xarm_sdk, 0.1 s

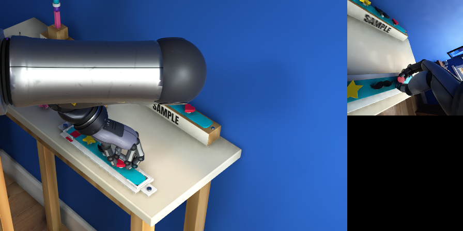R 375 -143 821, 1 0 -100, 67 -75 1, 13, tips 13 26 104, 20 50 105, 5 52 105, -8 36 47. Base. Camera -167 -721 1612, 58 49 -65, 68 -73 6
arm.set_servo_cartesian([374.9, -142.7, 820.9, 179.5, -0.5, 41.8])
arm.set_gripper_position(137)
arm.move_thumb(12.8, 25.9, 104.2)
arm.move_index(20.2, 50.5, 105.1)
arm.move_middle(5.4, 52.5, 104.5)
arm.move_ring(-8.3, 36.0, 46.5)
base.move(0.0, 0.0, 0.0)

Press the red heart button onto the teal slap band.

arm.set_servo_cartesian([374.8, -143.5, 821.0, 179.8, -0.2, 41.7])
arm.set_gripper_position(1)
arm.move_thumb(13.3, 28.4, 103.2)
arm.move_index(19.7, 48.5, 104.6)
arm.move_middle(5.4, 50.5, 104.0)
arm.move_ring(-8.2, 36.1, 46.4)
base.move(0.1, -0.1, 0.0)
